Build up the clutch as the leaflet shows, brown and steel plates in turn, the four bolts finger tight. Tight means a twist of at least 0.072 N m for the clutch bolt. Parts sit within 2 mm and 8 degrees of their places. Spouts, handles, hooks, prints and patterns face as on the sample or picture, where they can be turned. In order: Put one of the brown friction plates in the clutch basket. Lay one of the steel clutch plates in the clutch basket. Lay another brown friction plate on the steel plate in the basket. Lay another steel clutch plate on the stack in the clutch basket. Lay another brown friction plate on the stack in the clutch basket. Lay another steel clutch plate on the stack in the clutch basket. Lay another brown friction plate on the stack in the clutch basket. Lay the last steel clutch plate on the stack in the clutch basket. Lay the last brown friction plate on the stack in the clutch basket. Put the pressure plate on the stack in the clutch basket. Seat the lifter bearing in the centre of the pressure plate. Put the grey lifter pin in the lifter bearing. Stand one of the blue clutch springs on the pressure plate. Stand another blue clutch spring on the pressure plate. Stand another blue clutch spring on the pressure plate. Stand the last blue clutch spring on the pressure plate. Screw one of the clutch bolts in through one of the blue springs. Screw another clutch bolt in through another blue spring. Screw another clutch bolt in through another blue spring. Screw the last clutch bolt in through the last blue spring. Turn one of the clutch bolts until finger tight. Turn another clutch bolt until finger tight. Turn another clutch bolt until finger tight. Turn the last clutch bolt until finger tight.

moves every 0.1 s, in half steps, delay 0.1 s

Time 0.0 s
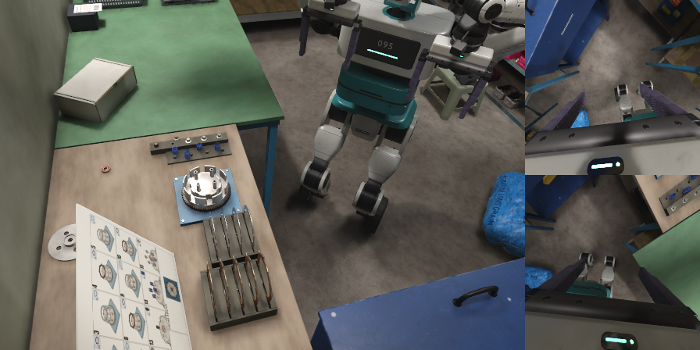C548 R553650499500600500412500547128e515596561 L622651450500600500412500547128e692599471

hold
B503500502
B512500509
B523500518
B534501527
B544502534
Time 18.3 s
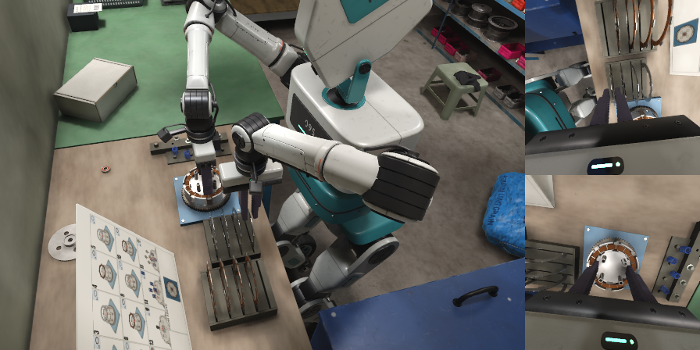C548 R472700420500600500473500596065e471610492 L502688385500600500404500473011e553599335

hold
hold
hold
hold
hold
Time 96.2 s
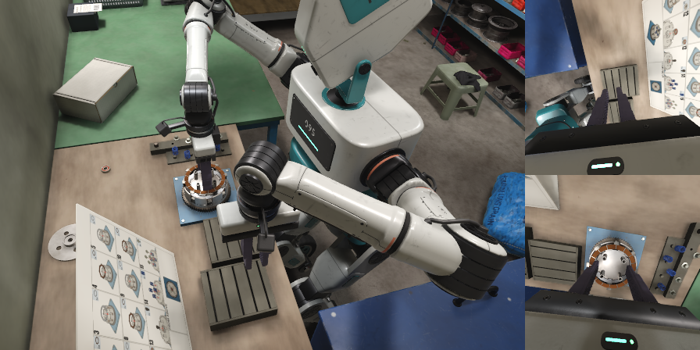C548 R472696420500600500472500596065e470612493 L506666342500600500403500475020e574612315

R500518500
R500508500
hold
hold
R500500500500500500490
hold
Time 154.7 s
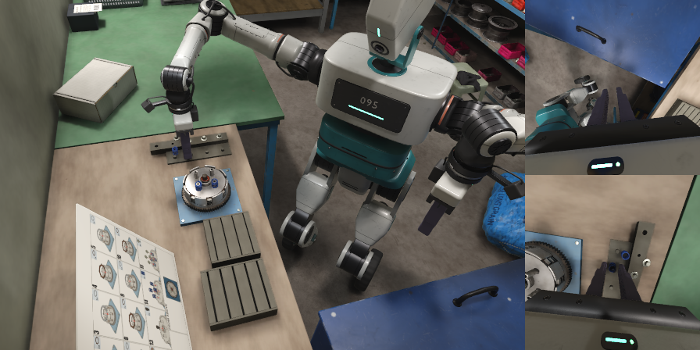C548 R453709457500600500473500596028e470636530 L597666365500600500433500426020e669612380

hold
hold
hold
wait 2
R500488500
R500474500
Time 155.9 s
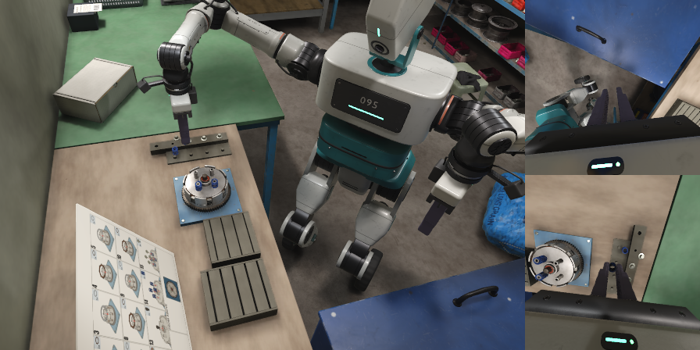C548 R454690454500600500474500596017e471630528 L597666365500600500433500426020e669612380

R529474412
R534490403
R532498403
R527504420
R520508440
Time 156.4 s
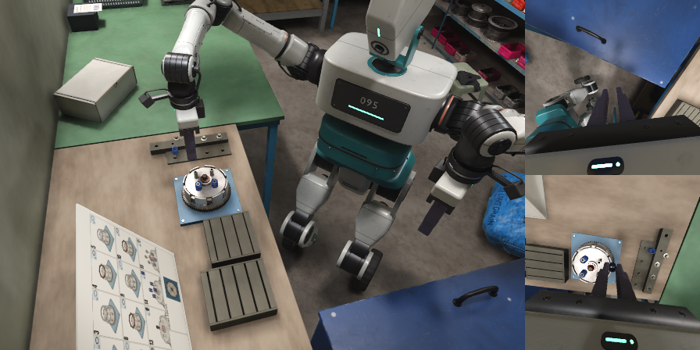C548 R463685430500600501473499596017e473615506 L597666365500600500433500426020e669612380

R511510468
R504510489
R500506498
R498504500
hold
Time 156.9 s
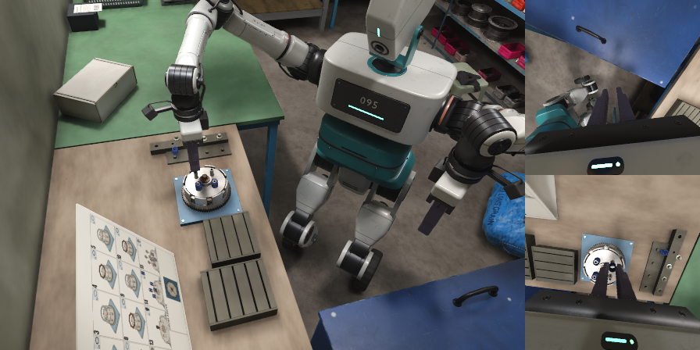C548 R465687424500600500474500596017e475614498 L597666365500600500433500426020e669612380

hold
hold
R502502502
R502506502
R502514500
R500522500
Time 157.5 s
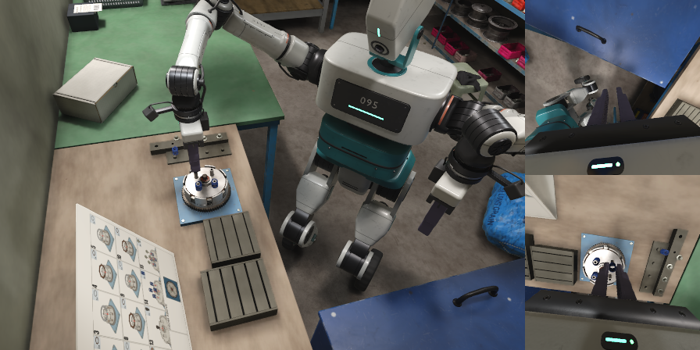C548 R465688424500600500473500596017e474614498 L597666365500600500433500426020e669612380

R500526500
R500526500
R500518500
R500508500500500500510
R500502500500500500508
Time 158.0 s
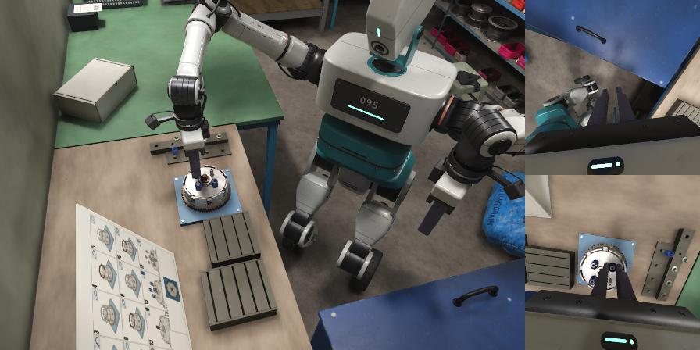C548 R465694424500600500473500596017e473616498 L597666365500600500433500426020e669612380

hold
R500500500
hold
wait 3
R500492500
R498482502500502500500
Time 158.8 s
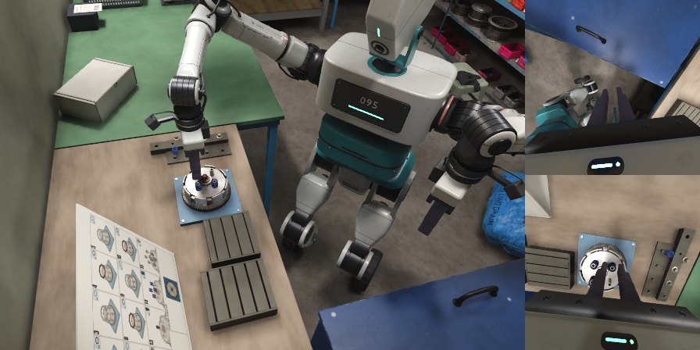C548 R465694424500600500473500596025e473616498 L597666365500600500433500426020e669612380

R495476509500506500500
R489476518500512500503
R478484536500522500500e494508536
R468494552500530500500
R465500559500534500500
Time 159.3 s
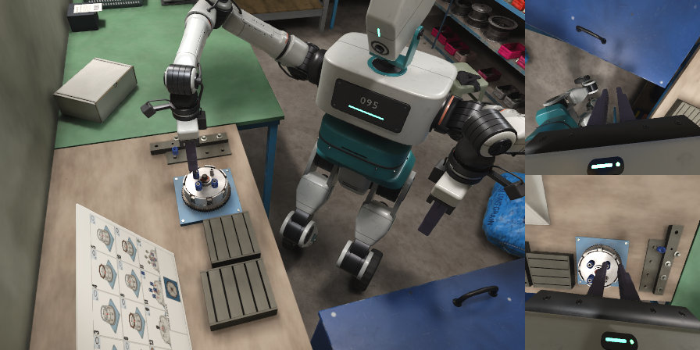C548 R462689428500600500483500599025e473616503 L597666365500600500433500426020e669612380

R466500561500536500500
R466500561500538500500
R464500561502538500500
R464500561502536500500
R463504559502536500500
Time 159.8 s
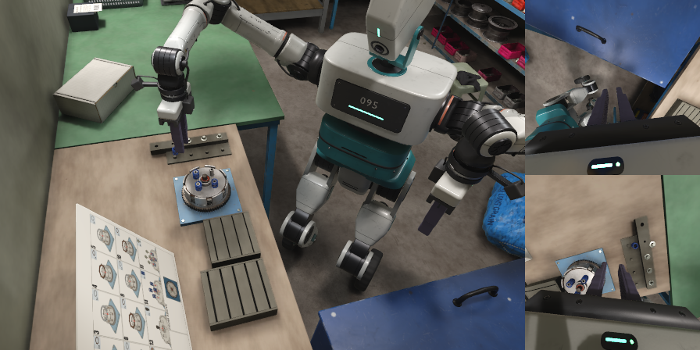C548 R453689445500600500519500598028e472620518 L597666365500600500433500426020e669612380

R465518559502536500500
R467532554500532502500
R476550539500522502500
R486558523502514500500
R494544511
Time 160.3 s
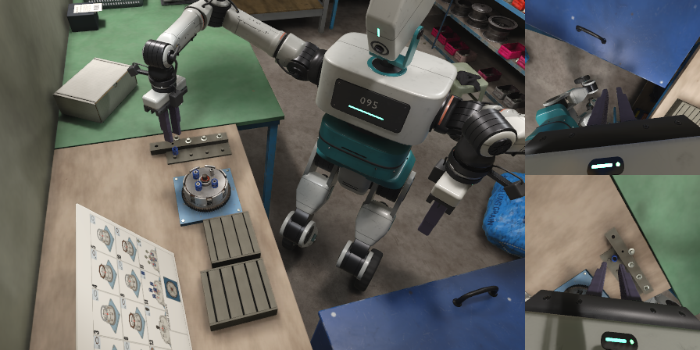C548 R444695460500600499547501588028e472630530 L597666365500600500433500426020e669612380

R500524502e496514503
R502510500e496514503
Re500502502
hold
hold
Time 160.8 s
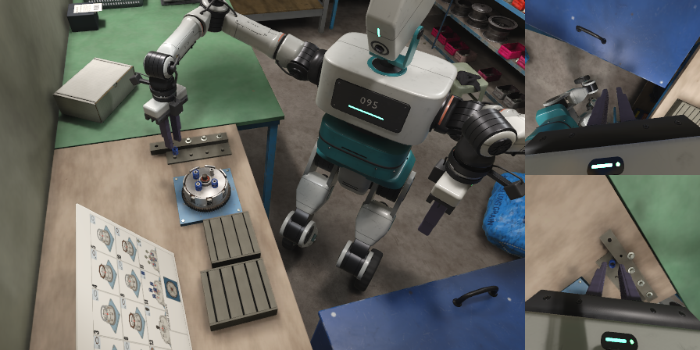C548 R443702461500600500549500587028e471633531 L597666365500600500433500426020e669612380

hold
R498506500
R498512500
R500522500
R500530502
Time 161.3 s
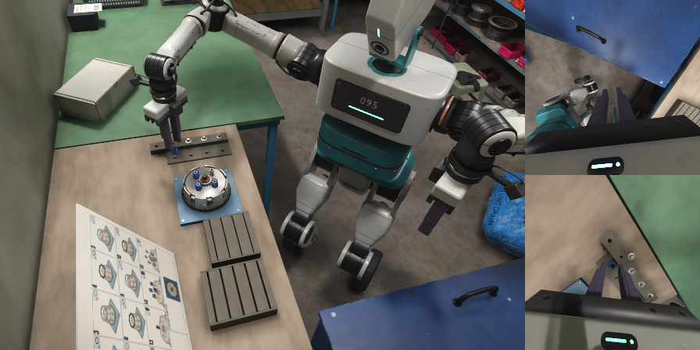C548 R443704461500600500549500587028e471633531 L597666365500600500433500426020e669612380

R500526502
R500518502
hold
hold
hold
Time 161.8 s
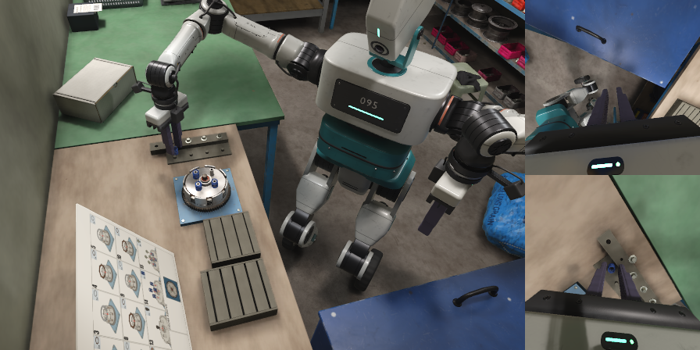C548 R443709462500600500549500587028e470635531 L597666365500600500433500426020e669612380

R500500498500500500472
hold
hold
hold
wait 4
R500488500
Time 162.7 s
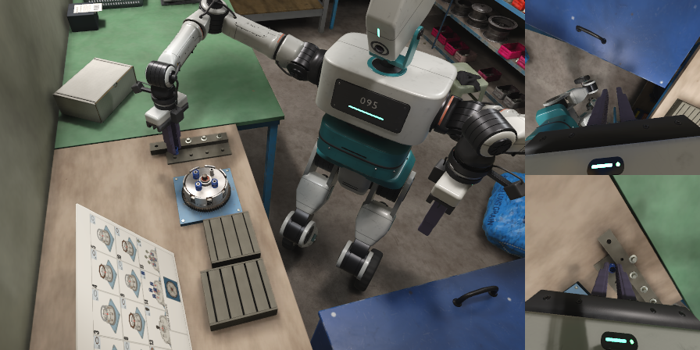C548 R443709461500600500549500587017e470635531 L597666365500600500433500426020e669612380

R500474500
R500444500
R502420498
R512412490500494500500
R523420478500484500500e507464481
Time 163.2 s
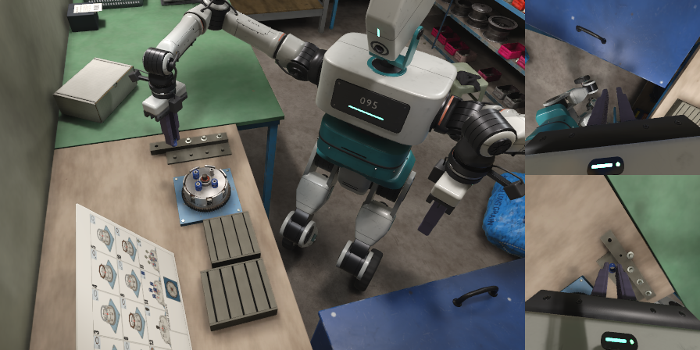C548 R443697461500600500549500587017e471631531 L597666365500600500433500426020e669612380

R534446462500474500500e503466471
R546474449500468500500
R551492444500464500500
R553498442500464498500
R553500442500464498500
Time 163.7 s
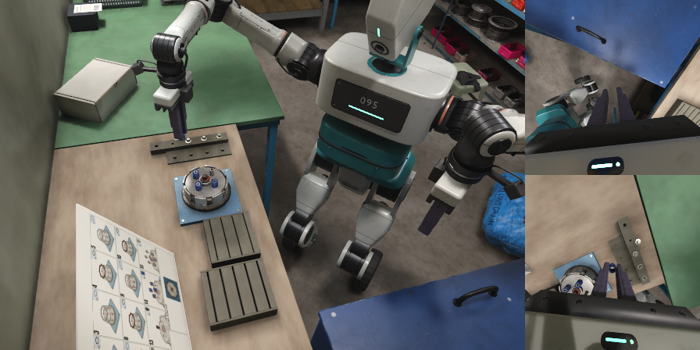C548 R453685450500600500526500597017e473621522 L597666365500600500433500426020e669612380

R553500442498464500500
R553500444498464500500
R554500446500464498500
R548500447500464498500
R542502452498468500500
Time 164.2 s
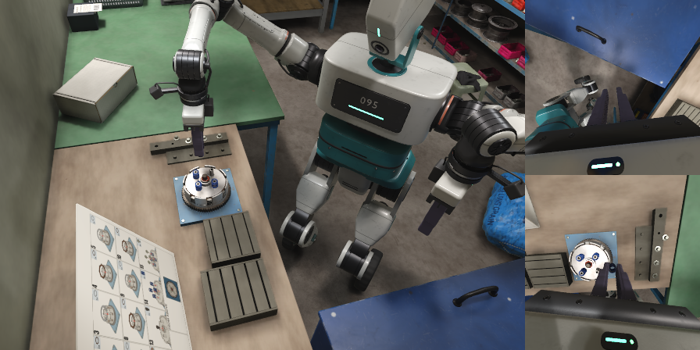C548 R468685434500600501491499600017e475614509 L597666365500600500433500426020e669612380

R531506466498480500500
R515510483500490498500
R505510493
R500508500498500500500
hold
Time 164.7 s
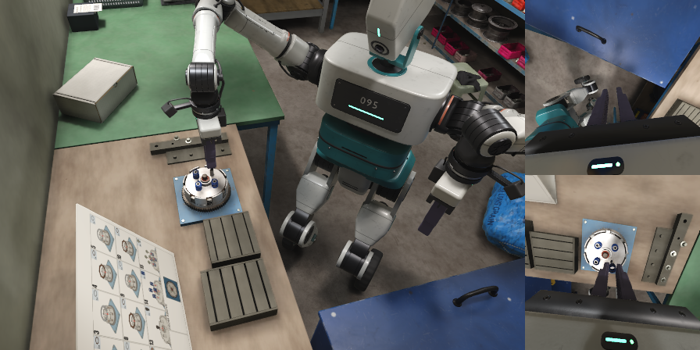C548 R475687426501600501474500597017e476612501 L597666365500600500433500426020e669612380

R500500500
hold
hold
hold
R498502500
R498506500e496508499
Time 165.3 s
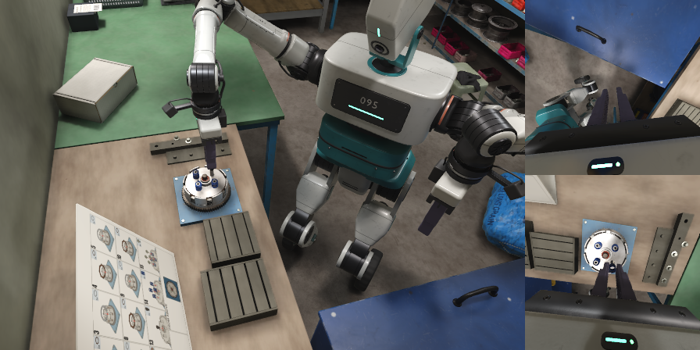C548 R475687426500600500474500597017e475612501 L597666365500600500433500426020e669612380

R498514500e494512499
R500522500
R500526500
R500526500
R500518500
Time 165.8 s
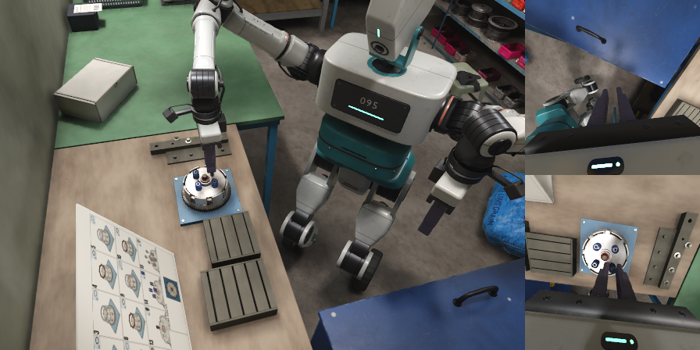C548 R475691426500600500474500597017e474614501 L597666365500600500433500426020e669612380

R500508500500500500510
R500502500500500500508
hold
hold
hold
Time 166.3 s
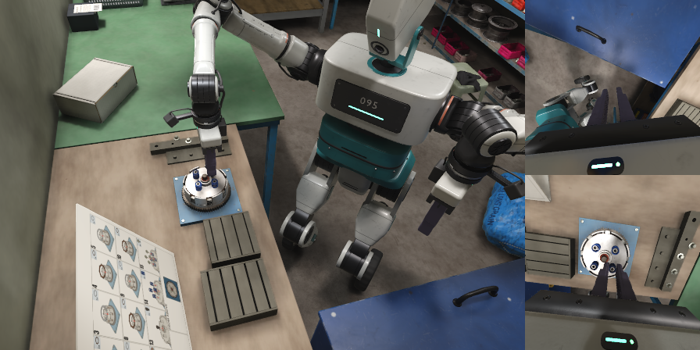C548 R475694426500600500474500597018e474615501 L597666365500600500433500426020e669612380

hold
hold
hold
R500490500500498500500
R498480502500494500500
R495470507500478500500
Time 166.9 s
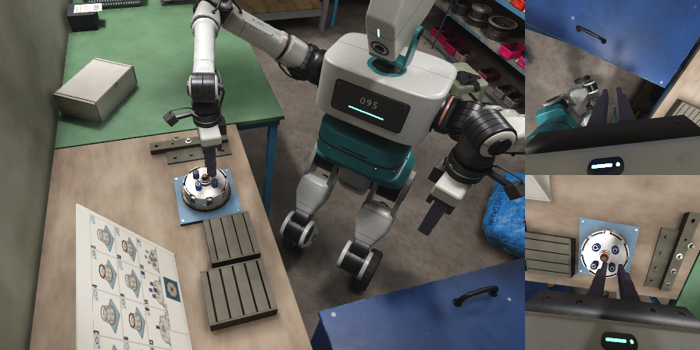C548 R475693427500600500473500596025e474615501 L597666365500600500433500426020e669612380

R489466516500462500500
R472478539500472500500
R456494564500490500500
R447500580
R442500585
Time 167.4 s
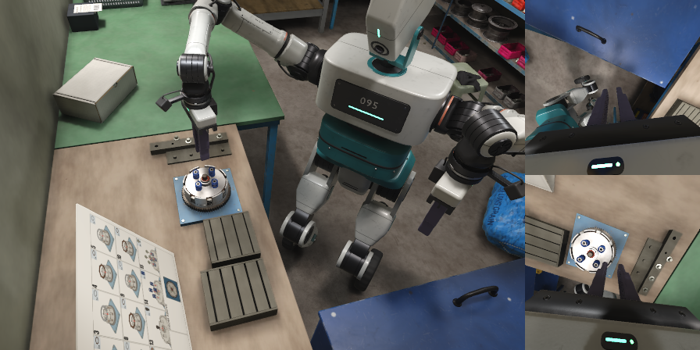C548 R468687437500600499454501589025e473617511 L597666365500600500433500426020e669612380

R440500587e492552572
R440502587e493560568
R440512587
R442524585
R445544579
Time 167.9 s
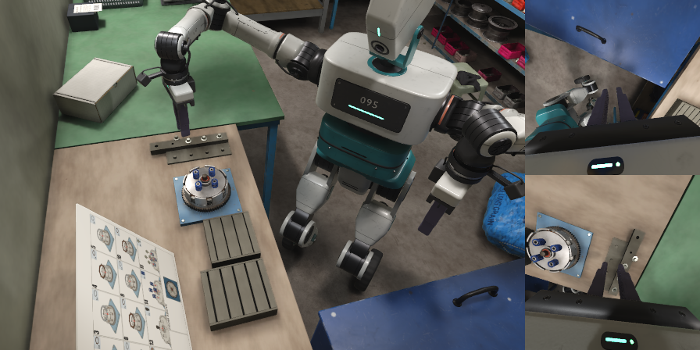C548 R451689461501600499454501589025e471633532 L597666365500600500433500426020e669612380

R453560569
R469556546
R485540521
R493520507
hold
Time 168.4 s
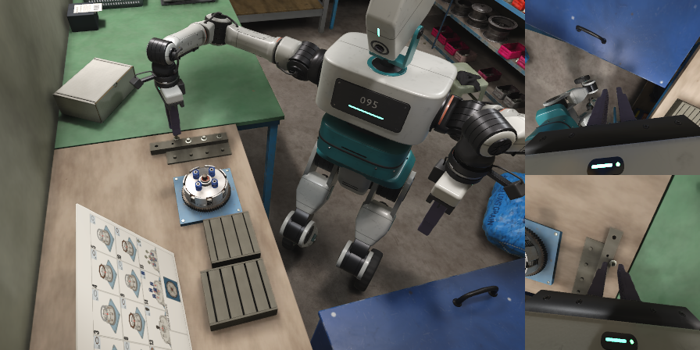C548 R443701474501600499455501589025e472651541 L597666365500600500433500426020e669612380

hold
hold
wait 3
R500506500
R500514500
R500524500
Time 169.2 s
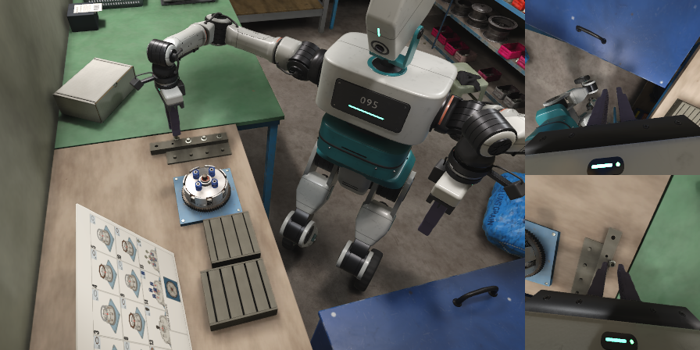C548 R442702474500600500455500589025e472651541 L597666365500600500433500426020e669612380

R500530500
R500524500
R500516500
hold
hold
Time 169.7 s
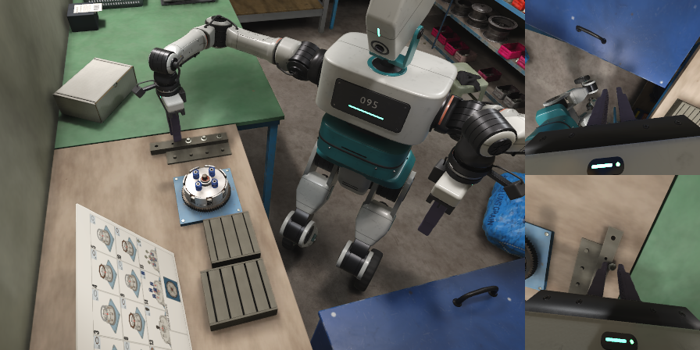C548 R442708474500600500455500589025e473654542 L597666365500600500433500426020e669612380

hold
R500500500500500500475
hold
hold
hold
hold
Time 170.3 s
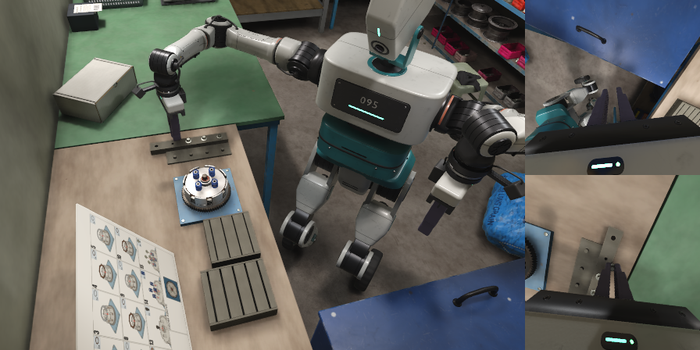C548 R442708474500600500455500589009e473654542 L597666365500600500433500426020e669612380

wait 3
R500490500
R500474500
R500444500
R500418500500496500500
R503410495500476500500
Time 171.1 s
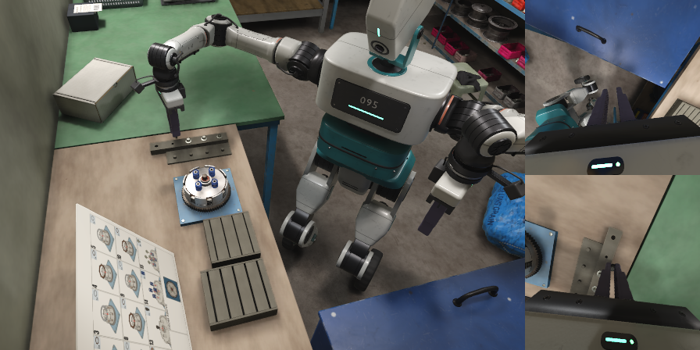C548 R442702474500600500455500589009e472651541 L597666365500600500433500426020e669612380

R508418488502452500500
R522444464502432500500e498442474
R538472439500424500500e496444462
R550490422500448500500e496442454
R554496412498480500500
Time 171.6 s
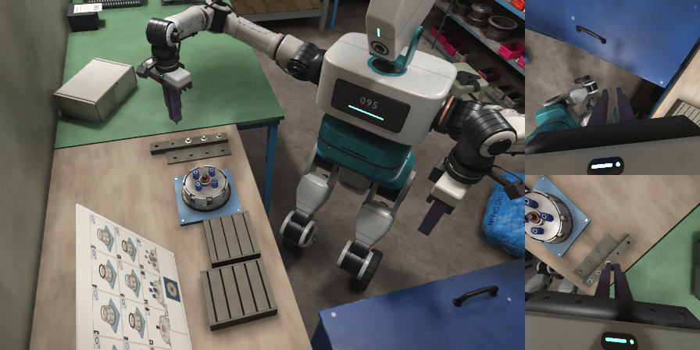C548 R447684467500600501418500558009e472636535 L597666365500600500433500426020e669612380

R555500409
R555502409
R553502410
R553500410
R555498409
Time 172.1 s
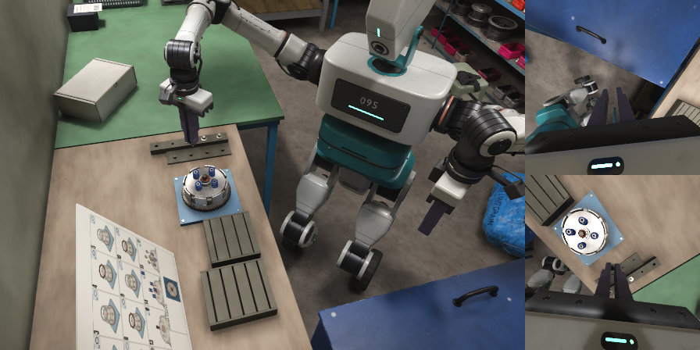C548 R462684442500600501413499550009e472619516 L597666365500600500433500426020e669612380

R554500412e512476419
R549502417
R542504428
R529506454
R513510480
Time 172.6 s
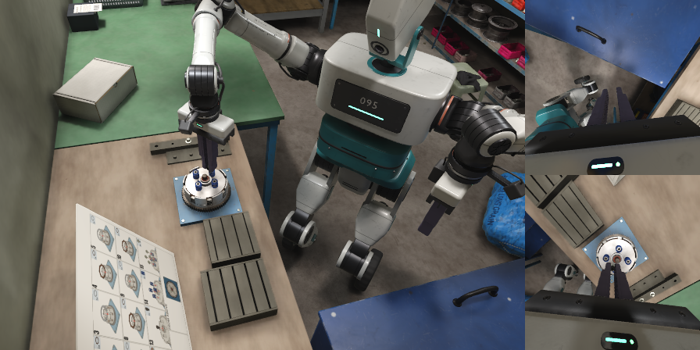C548 R477684419500600501413500550009e477612493 L597666365500600500433500426020e669612380

R503508493
R500506498
hold
hold
hold
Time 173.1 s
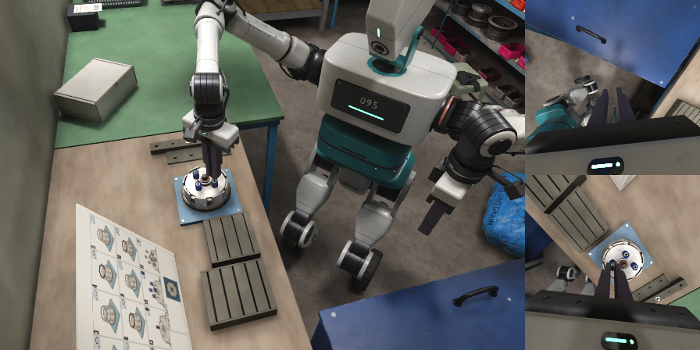C548 R478686416500600500414500550009e477612491 L597666365500600500433500426020e669612380

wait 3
R500502500
R500506500
R500510500
R500510500
R500508500
hold
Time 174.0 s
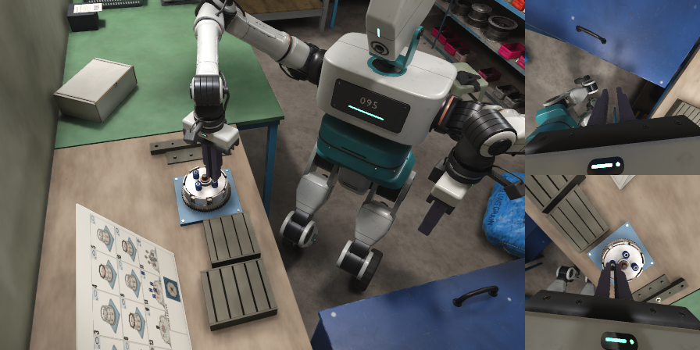C548 R478688416500600500414500550009e477612491 L597666365500600500433500426020e669612380

hold
hold
R500504500
R500508500
R500510500
R500510502500508500500
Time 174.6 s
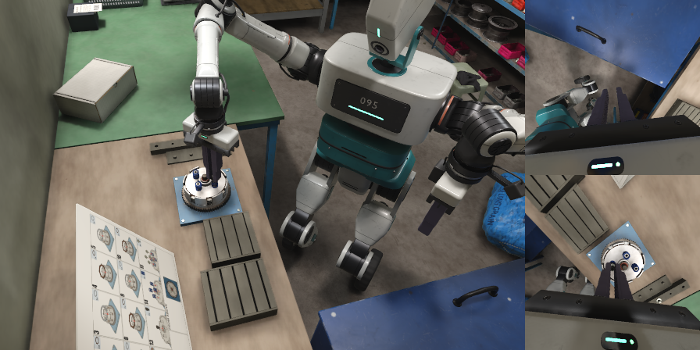C548 R478689416500600500414500550009e477613491 L597666365500600500433500426020e669612380

R500506502500548500500
R500500500500592500500e500500498
R500500500502612500500
R500500500500614498500e500500500
R500500500500614500500e498502502
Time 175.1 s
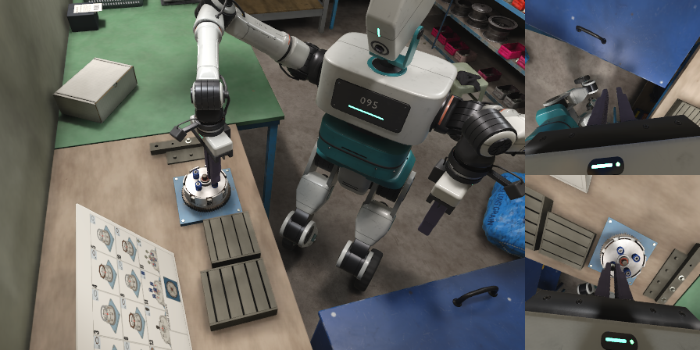C548 R478690416500600500456500590009e477612490 L597666365500600500433500426020e669612380

R500500500500616500500e498504500
R500500500500616500500
R500500500500614500500e498502502
R500500500500614500500
R500500498500614500500e498502500
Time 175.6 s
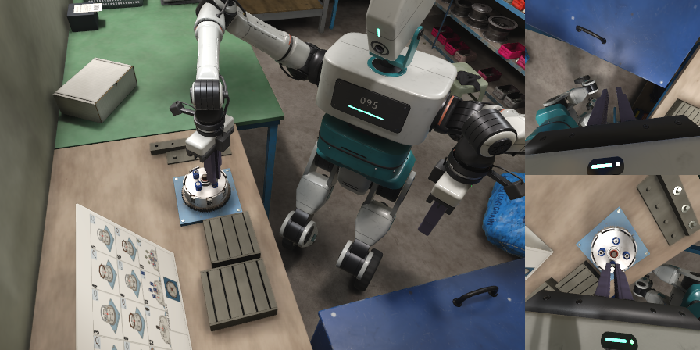C548 R478690416500600500560500580009e477612490 L597666365500600500433500426020e669612380

R500500498500614500500e498502500
R500500498498614500500e498502502
R500500498498616500500e502498502
R498500498500616500500e498502500
R498500498500614500500e502498498
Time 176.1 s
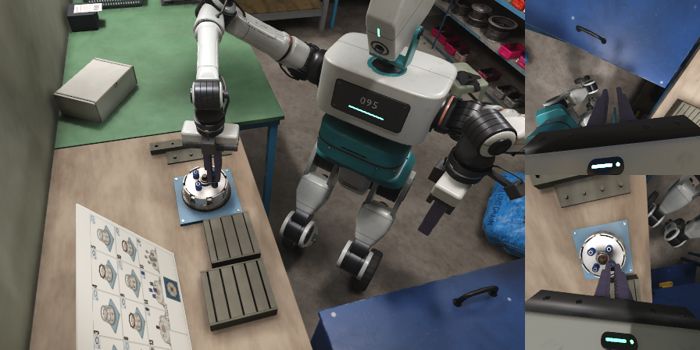C548 R479690416500600500598500483009e477612491 L597666365500600500433500426020e669612380

R498500498500614500500e500500500
R498500498500616502500e500500500
R498500498500616502500e498504500
R498500498500614502500e500500500
R498500498500614500500e498500500
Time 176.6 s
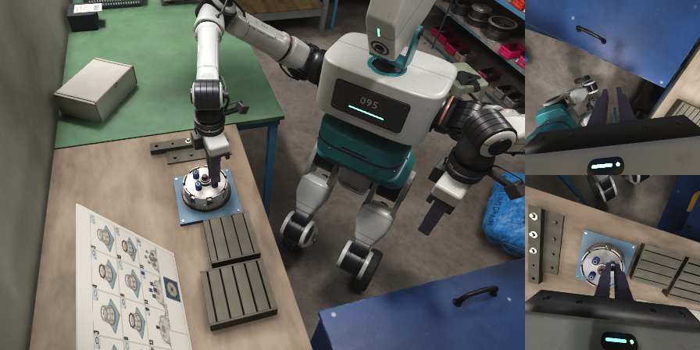C548 R479690416500600500529500404009e477613490 L597666365500600500433500426020e669612380

R496500499500616500500e502496500
R496500501500616500500e500500500
R496500501500614502500e504496499
R498500500500606502510
R498500500500566500507
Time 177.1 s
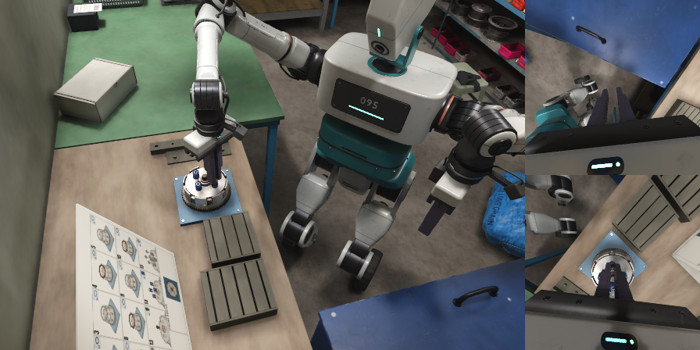C548 R479690416500600500428500431009e477612490 L597666365500600500433500426020e669612380

R498500500502524500500
hold
R500500502500492502500
R500500502500450500500e489514504
R500498500500408500500
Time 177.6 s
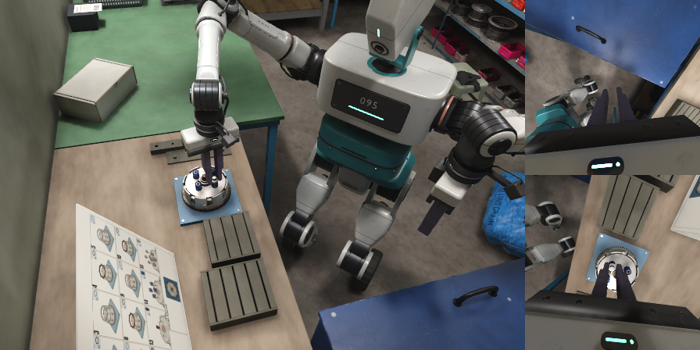C548 R478690416500600500412500453016e479610490 L597666365500600500433500426020e669612380

R498500500500390500500
R500500500500386500500e484524503
R500500500500386500500
R500500500500386500500
R500500500500386500500e488520502
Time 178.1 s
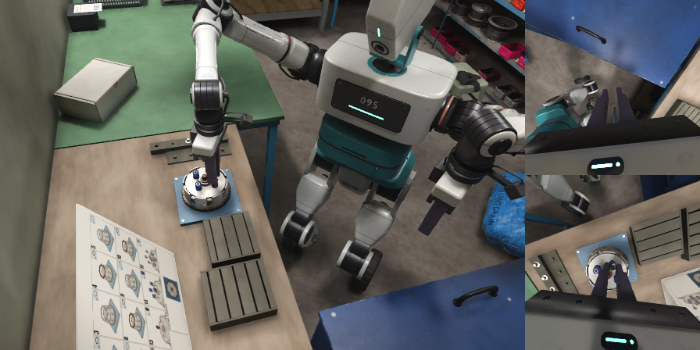C548 R478690416500600500491500400016e475616491 L597666365500600500433500426020e669612380

R500500500498388500500
R500500500500388500500e490520502
R500500498500386500500
R500500498500386500500
R500500500500386500500e492516501
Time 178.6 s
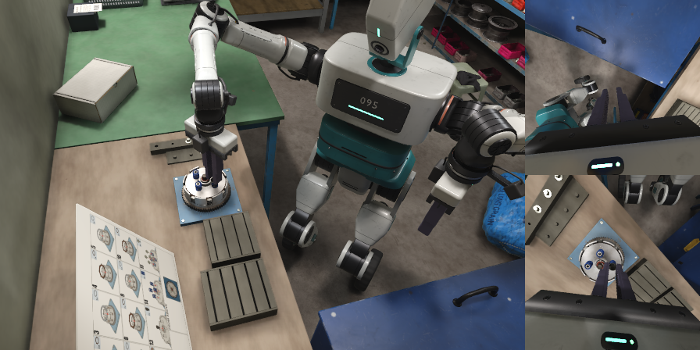C548 R478690416500600500584500446016e472621491 L597666365500600500433500426020e669612380

R500500502500386500500e498504500
R500502500500386500500
R502500500500386500500
R500500500500388500500e500498500
R498500500500388500500
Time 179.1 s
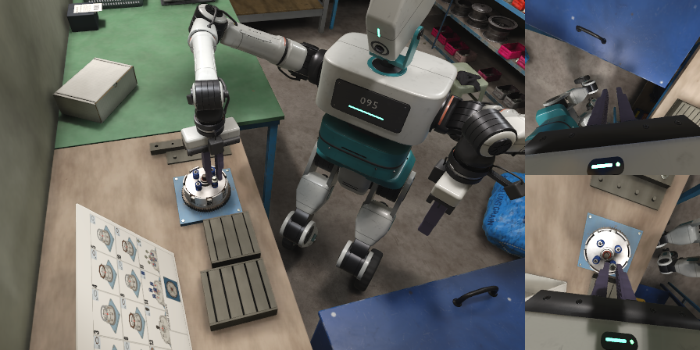C548 R478690416500600500586500550016e471622491 L597666365500600500433500426020e669612380

R500500500500386500500
R500500500500386500500e502498500
R500500500500386500500
R500498500500386500500
R500500500500388500500e500500498
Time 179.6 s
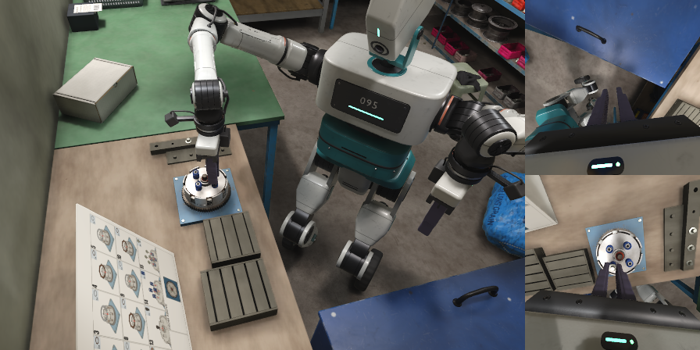C548 R478690416500600500495500600016e471622491 L597666365500600500433500426020e669612380

R500500500500388500500
R500500500500394500484
R498500500500434500500
R500500500500478502500
hold
